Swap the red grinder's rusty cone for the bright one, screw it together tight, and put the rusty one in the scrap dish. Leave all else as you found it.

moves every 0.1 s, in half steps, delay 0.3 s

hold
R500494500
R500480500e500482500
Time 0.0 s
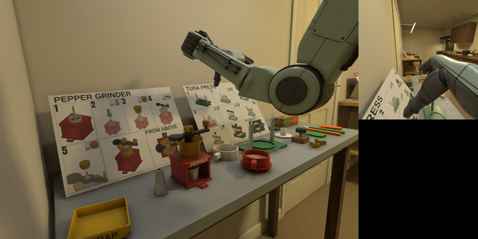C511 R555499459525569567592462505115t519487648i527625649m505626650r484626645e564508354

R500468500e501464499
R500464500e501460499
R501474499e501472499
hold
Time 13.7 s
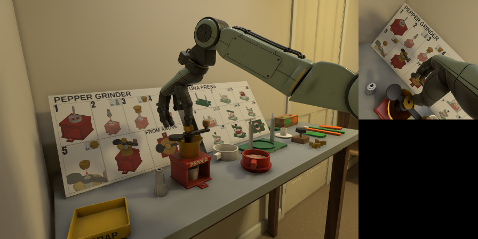C511 R496531395500600500428500570046t510523648i531589650m508589650r487548580e582509329

R552504492500522500500t501486502
R547504518499520499500t496487502
R533502538499518499500t492491501
R510502547501520499500t492498500
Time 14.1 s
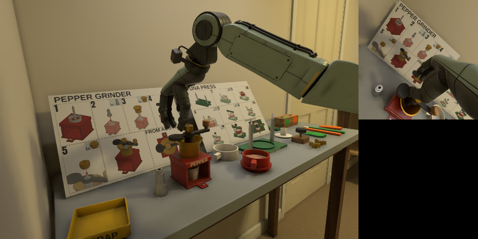C511 R498531388500600500440500580037t526533647i531589650m508589650r487548580e587510324

R489500545501520499500t493504499
R472498531501520499500t497508499
R466498515500518500500t501510499
R475500503500512500500t506509500
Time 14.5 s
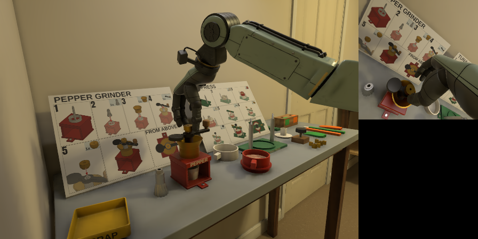C511 R505531392500600500451500587055t523514650i531589650m508589650r487548580e587510324

Rt509505500
Rt508502501
Rt507500501
R500500497t504498501
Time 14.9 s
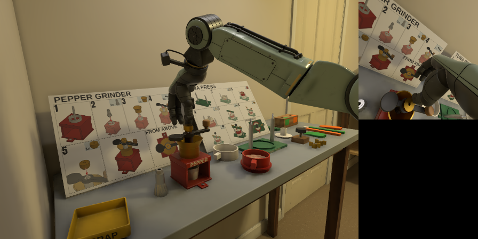C511 R500531398500600500464500593046t513524648i531589650m508589650r487548580e580509328

R493500485500502500500
R487500470500506500500t500497500
R497502460500506500500t500495500
R515502459500506500500t499493501
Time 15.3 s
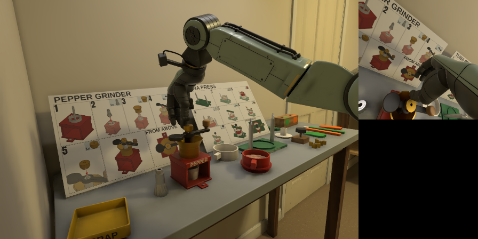C511 R500531398500600500464500593042t522527649i531589650m508589650r487548580e580509328

R531502469500506500500t497491501
R542500485500506500500t495491501
R543500508500506500500t493494500
R533500526500506500500t493498500
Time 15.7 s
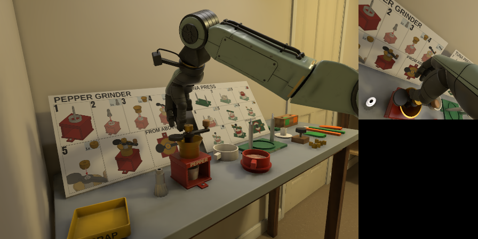C511 R499531391500600500468500595041t525529648i531589650m508589650r487548580e582510326

R513500538499506499500t496501499
R495500542499506499500t498503500
R479500533500506500500t501505500
R469498520503508500500t503506500
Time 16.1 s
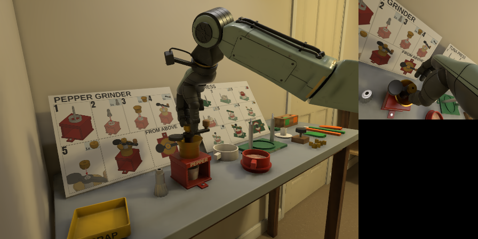C511 R507531391500600500473500596052t519518649i531589650m508589650r487548580e587510324

R466498500503508500500t505506500
R464500482500506500500t507503500
R469502478t508499501
R474502478500502500500t507495501
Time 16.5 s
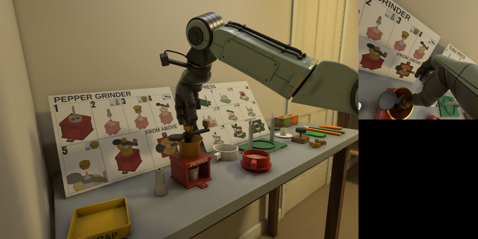C511 R504531398500600500478500598048t513522648i531589650m508589650r487548580e581509328

R490502462t503495501
R508500446t499497500
R535500453t497498500
R552500470500504500500
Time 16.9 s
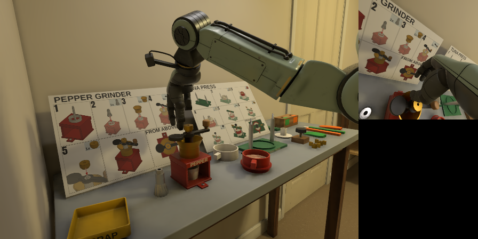C511 R497531395500600500481500598044t521526649i531589650m508589650r487548580e577509329

R538500487500528500500
R511500497499554499500
R497502500499566499500
R496502501499564499500
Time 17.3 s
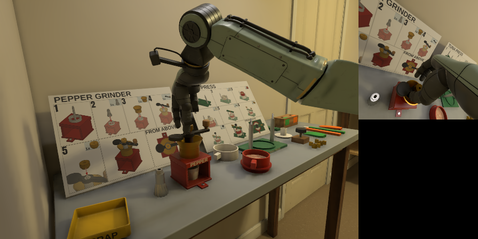C511 R504531385500600501482499598046t520523649i531589650m508589650r487548580e585510324

R497500500499540499500
hold
R501496501500502500500
hold
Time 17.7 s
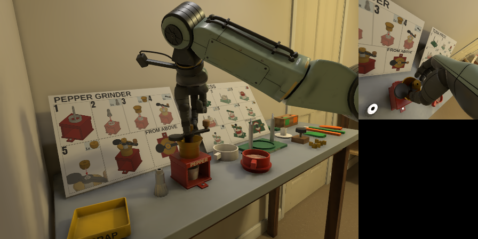C511 R505532385500600500526500596046t520523649i531589650m508589650r487548580e576509327

Rt500502500i500497500m500498500
Rt500506500i500494500m500495500
Rt500509500i500491500m500492500
R501500499t500511500i500489500m500490500
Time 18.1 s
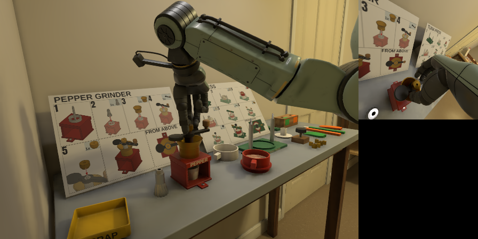C511 R505531385500600500532500595046t520523649i531589650m508589650r487548580e574508328

Rt500510500i500494500m500490500
Rt500504500i500494500m500495500
Rt500500499i500498500m500500499
Rt501509497i499493498m500497498r500500498
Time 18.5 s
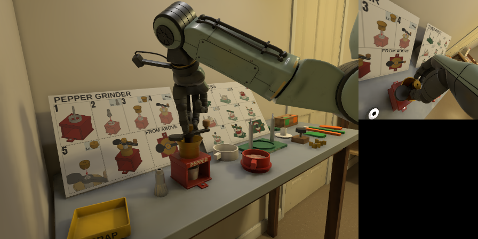C511 R505531385500600500532500595033t520530649i531582650m508583650r487548580e574508328

Rt502521493i498489496m500492496r500500496
hold
R501500501500494500500t502519494r500500496
R501500501500462500500t502522493i498489496m499493497r500500497
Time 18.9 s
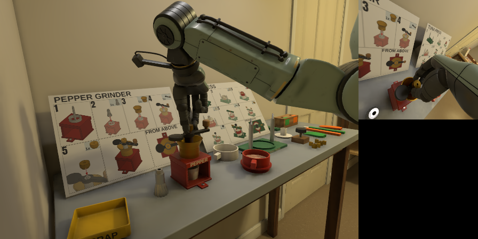C511 R505531385500600500532500595021t520535648i531575650m508576649r487548579e574508328

R501498501500428500500t503527490i498487495m499490496r500500497
R501498501500418500500t504531488i497485494m499489495r500501497
R501498501501422501500t504534486i497483494m500487495r500501497
R501498501501426501500r500501497
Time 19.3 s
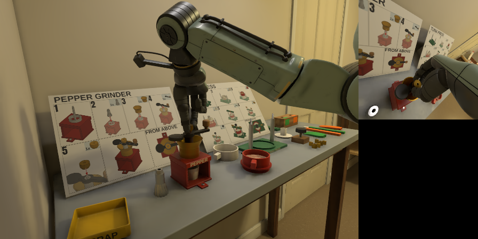C511 R505532385500600500520500598017t520537648i531574649m508573648r487549574e577509327

R501498501501432501500t503532487m500488495r500501497
R500498503500434503500t502529488i497484494m500489495r500501497
R500498503499436501500t502526490i498486495m500491495r500501498
R499498501500436500500t501523492i498488496m500492496r500502499
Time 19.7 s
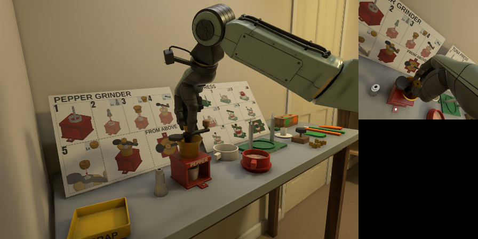C511 R505531385501600500461500592016t521538648i531574649m508573648r487550571e590510322

R499498501500436500500t501521493m499493497r500501499
R499498501499434501500t501520493i498489496
R500500500499432501500
R500500500499430501500t501521493m500492497
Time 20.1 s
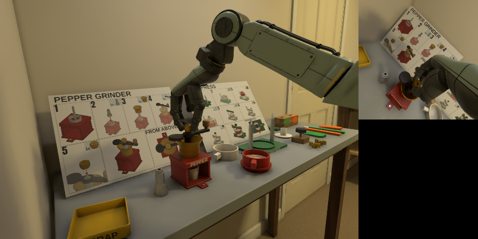C511 R505531385501600500422501563016t520538648i531574650m508573648r486551568e592510321

R499498501500426500500t502522492i497488496m500491496
R499498501500422500500t502524492i497487496m500490496
R500500500499416499500t503526491i497485495m500488495
R500500500497408497500
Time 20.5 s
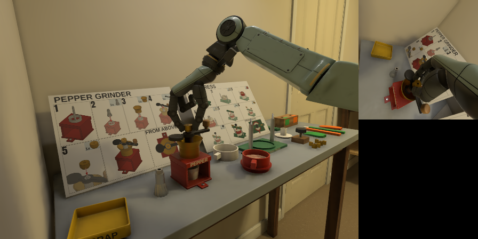C511 R505531385500600500402500522016t520539647i532574649m507574648r487552567e587510326

R499496501496422499500t503525491
R499490501497462500500
R501486499t502524492i497486496m500489496
R500484497499504499500t502523492
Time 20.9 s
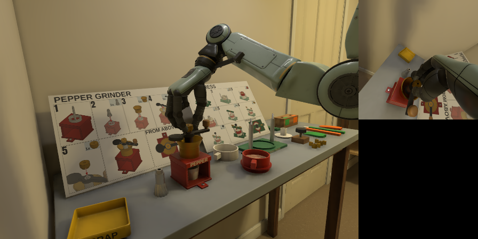C511 R505531385500600501412501453016t519539648i531574650m507573648r487552567e577507340

R500488497499506499500t501518495i498489497m500492497
R500494500500504500500t501513497i498491497m501494498
R499498501500502500500t501514496
R500500500
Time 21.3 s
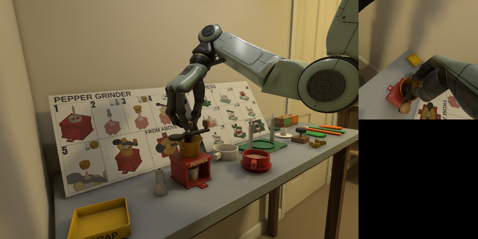C511 R505529385500600500420500440016t519538648i531574650m507573649r487552567e574506345

hold
Rt501513496i499492497
R500498500
R493490499500502500500
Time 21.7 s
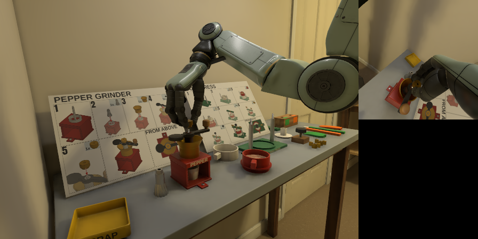C511 R505528385500600500419500441017t519537648i531574650m508573649r487552567e574506345

R480478497500506500500t501515496
R455484489500510500500t501517495i498491497m499492496
R429500484500514500500
R416520480500516500500t502517495
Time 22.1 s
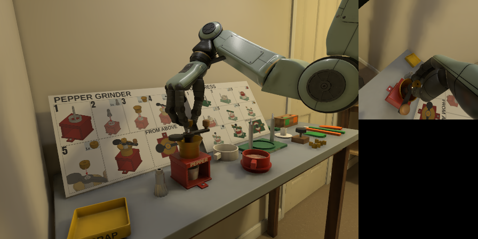C511 R505527385500600500419500442017t519537648i532573650m508573649r487552567e573506345

R413536480500518503500t502518494i498490497
R421552481500518503500t502519494m500492497
R429564484500518503500
R440576487501520504500t502519494
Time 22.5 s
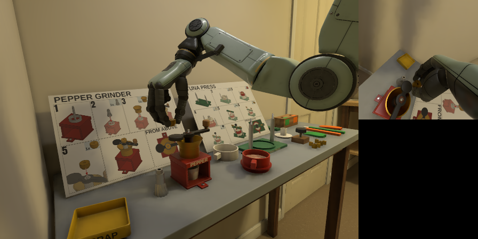C511 R493526382500600500414500448017t519537648i532573650m507573648r487552567e568505345

R453584488501520504500
R467592491501518504500
R479594493503518503500t502518495i497490497
R490586496501516501500
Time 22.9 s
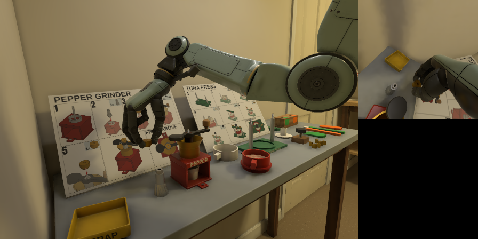C511 R475541378500600499407500463016t519538648i532573650m507573649r487552567e566505342

R497572500500512503500
R500550500t502516495m500492497
R501530499t501515496i498490497m500493497
R503514500t501514496i498491497
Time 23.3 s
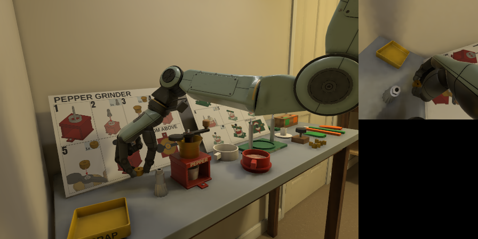C511 R469561376500600500403500475017t519538648i531574650m507573649r487552567e567506339

R503506500
Rt501513496m500494497
hold
Rt501511497i499493498m500495498
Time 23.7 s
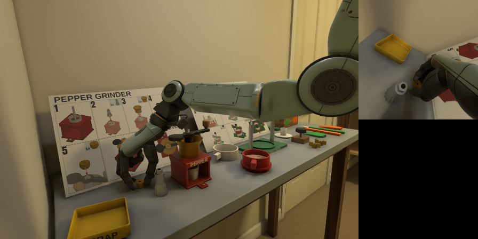C511 R469568376499600500403499477017t520538648i531574650m507573649r487552567e568506338

Rt500505499i500497499m500498499
Rt500500501i500501500m500500501
Rt500499500m500501500
Ri499500500
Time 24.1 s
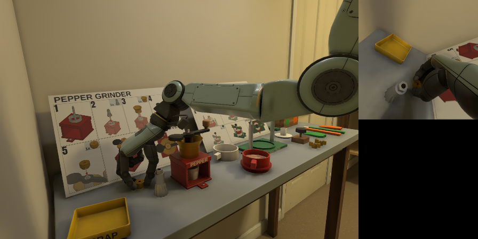C511 R469568376499600500403499477017t520537648i531574650m507573648r487552567e568506338

Rt500498499i499500499m500500499
Rt500497500i500502500m500502500
Rt500492500i500507499m500507500r500499502
Rt500487501i500512500m501512501r500499506
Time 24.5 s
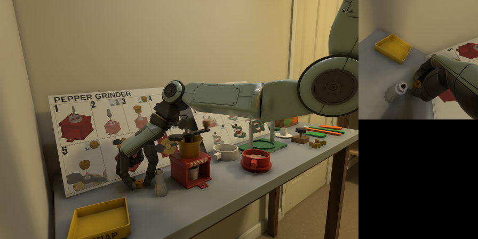C511 R469568376498600500403499477019t520537649i531576650m507575649r487552567e568506338

Rt500485501m501511501r500499506
Rt500487501i500505500m501505501r500499506
Rt500490500r500499506
R500502500i500499500r500499506
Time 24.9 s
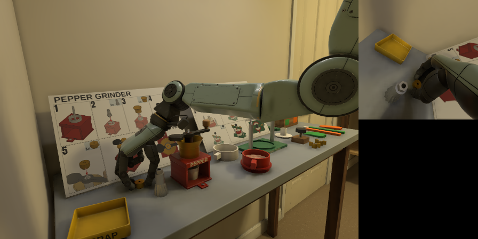C511 R469568376499600500403499477027t520534648i531580650m507579649r487551568e568506338

R500484500t500496500i500499500r500499504
R501460501500502500500t500499501r500499502
R506432503496512501500t500505500
R511412506489524503500t500507500
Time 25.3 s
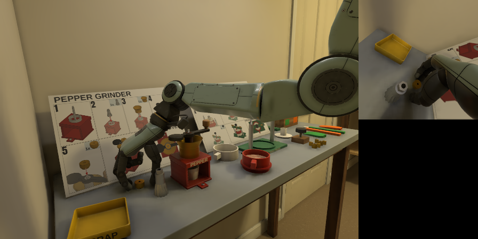C511 R469568376499600500403499477048t520520648i531588650m508587650r487549577e568506338

R520402511487528504500
R530402515484530504500
R540408519484532504500
R548412525486532503500t500501500
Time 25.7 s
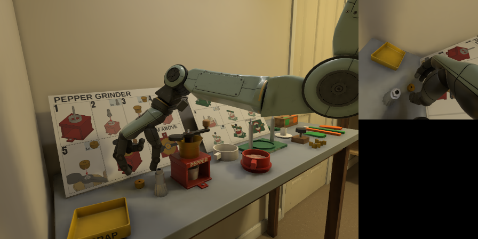C511 R470554377497600496401497487046t520522649i531587650m508587650r487548579e570507337

R557418528486530503500
R563422530484530504500
R568428533483532503500
R574434533484532502500
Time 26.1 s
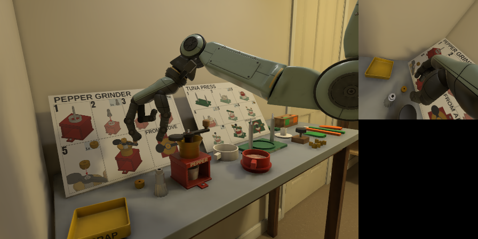C511 R477536380492599488401493508043t520525649i531587650m508587650r487548579e575508336

R580442536486530503500
R583448539484530504500
R587458540484532502500
R592468540484532502500
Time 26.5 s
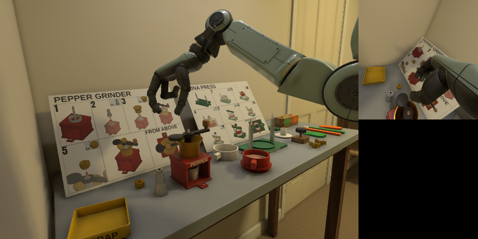C511 R493517387483596479407491535042t520525649i531587650m508587650r487548579e580509335

R592488537486530503500
R587508531486528503500
R562538516487526502500
R533564504487526502500
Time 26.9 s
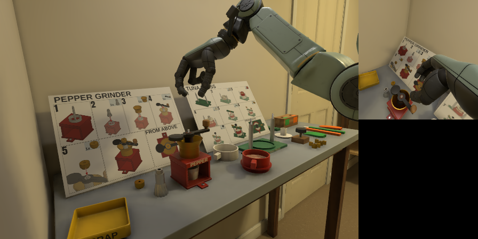C511 R512507395474593474419493558042t520525649i531587650m508587650r487548579e584509335

R507566493490522502500
R493554487494516500500
R491532492497510500500
hold
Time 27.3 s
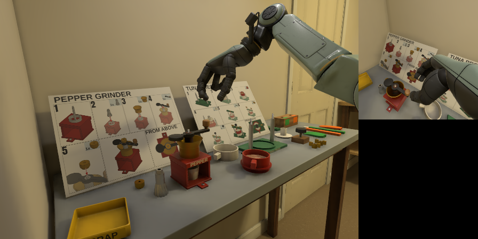C511 R525514399465589471432498574042t520525649i531587650m508587650r487548579e590510326

hold
R500500500
Rm500499500
R496510496t500504500i500496500m500495500
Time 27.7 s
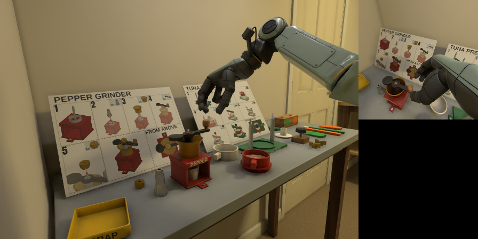C511 R524522398463588471439500579042t520525649i531587650m508587650r487548579e592510319

R490524493
R484534490t500504500i500496500m500495500
R484538487t500504500i500496500m500495500
R487532490t500504500i500496500m500495500
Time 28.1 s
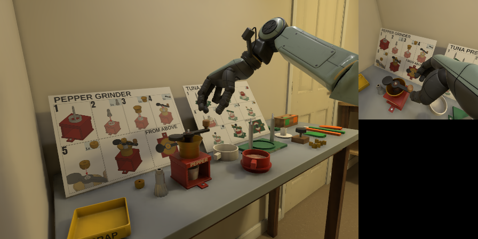C511 R524523397463588471439500579041t520526649i531586650m508585650r487548579e592510319

R490522493t500504500i500496500m500495500
R494512494t500504500i500495500m500495500
R499504499t500504500i500495500m500495500
Rt499504500i500495500m500495500
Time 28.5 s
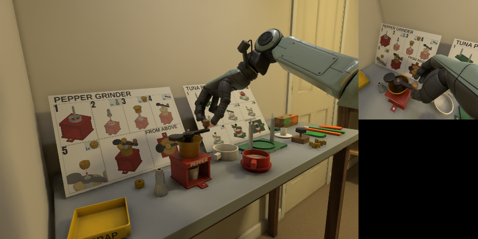C511 R520530395463588471439500579029t520531649i531580650m508579650r487548579e593510315

R500500500t499504500i500495500m500495500
Rt500504500i500495500m500494500
Rt500499500i500495500m500499500
Ri500495500
